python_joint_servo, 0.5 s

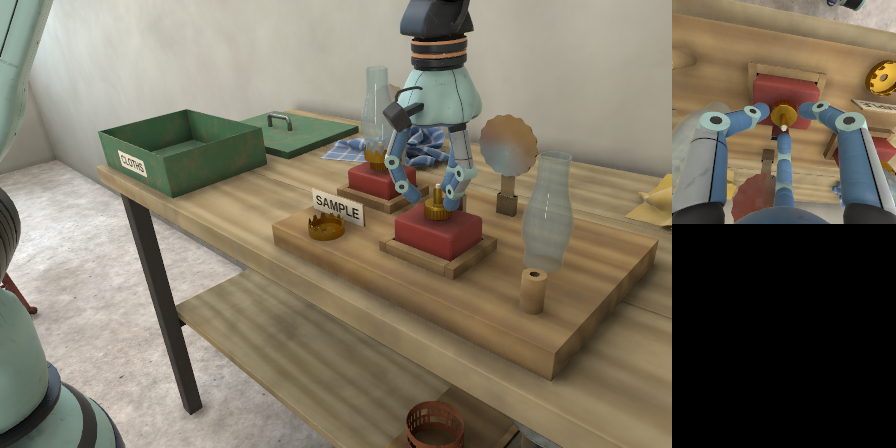R joints 13 13 96 3 59 -91, 459 -100 119, 0 0 -100, 21 98 0, 40, tips 0 -28 147, 24 14 147, -24 14 146. Torso joints 144. Base. Camera 47 -516 370, 48 76 -44, 82 -56 -8
arm.servo_j([0.220, 0.230, 1.683, 0.052, 1.033, -1.597])
arm.gripper.move(0.040)
arm.move_thumb(0.000, -0.028, 0.147)
arm.move_index(0.024, 0.014, 0.147)
arm.move_middle(-0.024, 0.014, 0.146)
torso.move(0.144)
base.move(0.000, 0.000, 0.000)

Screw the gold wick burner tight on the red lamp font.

arm.servo_j([0.220, 0.239, 1.690, 0.053, 1.018, -2.261])
arm.gripper.move(0.039)
arm.move_middle(-0.024, 0.014, 0.147)
